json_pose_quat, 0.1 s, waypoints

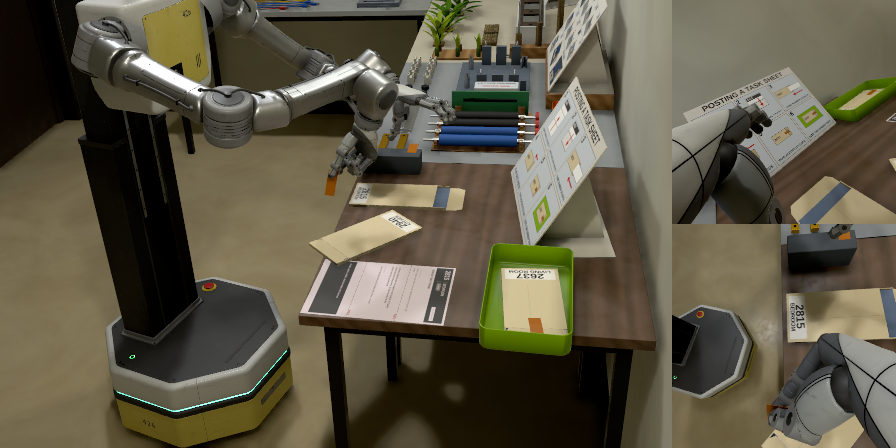R 569 -45 142, -46 -58 -68, 5 74 -67, 0, tips 17 39 134, 19 51 134, 7 48 70, -11 46 63. L 673 211 147, 35 -28 -89, -92 6 -38, 104, tips 6 39 115, 25 -142 112, 6 -143 112, -11 -143 108. Base. Camera 1435 -1561 1000, -44 75 -49, 88 46 -7
{"right": {"position": [0.569, -0.045, 0.142], "rotation": [0.213, -0.108, -0.909, 0.342], "gripper": 0.000, "thumb": [0.017, 0.039, 0.134], "index": [0.019, 0.051, 0.134], "middle": [0.007, 0.048, 0.070], "ring": [-0.011, 0.046, 0.063]}, "left": {"position": [0.673, 0.211, 0.147], "rotation": [0.039, -0.648, 0.726, -0.228], "gripper": 0.104, "thumb": [0.006, 0.039, 0.115], "index": [0.025, -0.142, 0.112], "middle": [0.006, -0.143, 0.112], "ring": [-0.011, -0.143, 0.108]}, "base": [0.000, 0.000, 0.000]}

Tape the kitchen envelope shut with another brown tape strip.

{"right": {"position": [0.574, -0.055, 0.135], "rotation": [0.150, 0.052, -0.913, 0.375], "thumb": [0.018, 0.044, 0.132], "index": [0.020, 0.049, 0.134], "ring": [-0.011, 0.046, 0.062]}, "left": {"position": [0.689, 0.176, 0.117], "rotation": [-0.103, -0.646, 0.702, -0.281], "thumb": [0.006, 0.040, 0.115], "index": [0.025, -0.142, 0.111], "ring": [-0.011, -0.143, 0.109]}, "base": [0.000, 0.000, -0.001]}
